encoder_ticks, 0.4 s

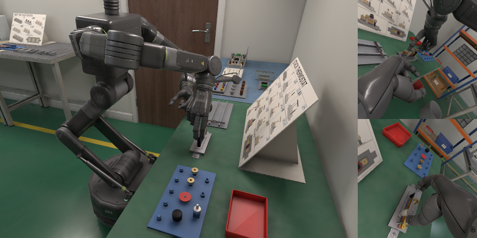R joints 103 38 -112 91 75 -102 143, 511 -299 63, 0 1 -100, -2 -100 -1, 72, tips 14 3 124, 24 90 125, 6 90 125, -10 42 57, -22 41 52. L joints 53 27 -81 104 75 -9 60, 368 -153 69, -42 -88 -21, -90 43 0, 19, tips 15 -23 125, 15 -71 125, 6 -44 74, -10 -40 66, -21 -39 60. Torso joints 254. Base. Camera 628 -962 491, -25 83 -50, 95 30 1
3224,2477,768,3086,2906,883,3675,72,14,3,124,24,90,125,6,90,125,-10,42,57,-22,41,52,2655,2356,1128,3234,2903,1947,2729,19,15,-23,125,15,-71,125,6,-44,74,-10,-40,66,-21,-39,60,254,0,0,2048

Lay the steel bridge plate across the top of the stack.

3214,2472,769,3072,2911,885,3671,58,14,5,124,24,90,125,6,90,125,-10,42,57,-21,41,52,2655,2356,1128,3234,2903,1947,2729,20,15,-23,125,14,-71,125,6,-44,75,-10,-41,66,-21,-39,60,254,0,0,2048
